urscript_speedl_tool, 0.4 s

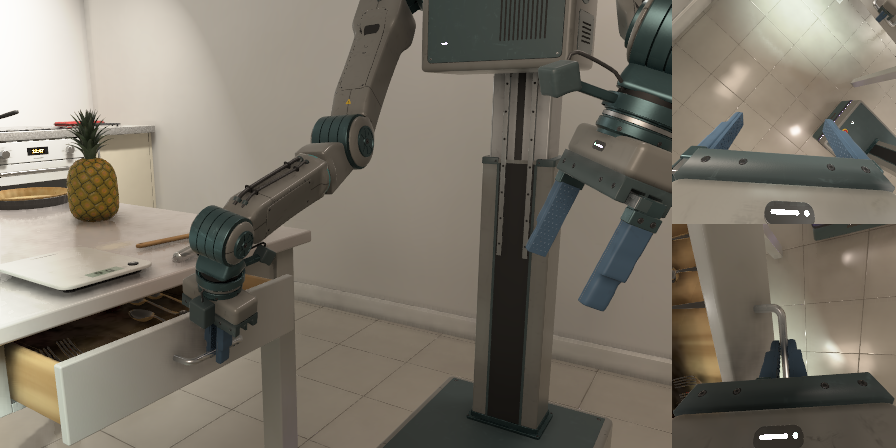R -186 377 842, -13 95 29, 80 27 -53, 10. L 205 146 505, -36 93 9, -5 -11 99, 110. Camera 1047, 0 21 98, 100 1 0

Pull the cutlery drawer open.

speedl(in_tool([0.009, 0.212, -0.054, -0.23, -0.02, -0.03]), a=5) # right
rq_move(255) # right
speedl(in_tool([0.000, 0.000, 0.000, 0.00, 0.00, 0.00]), a=5) # left
rq_move(0) # left
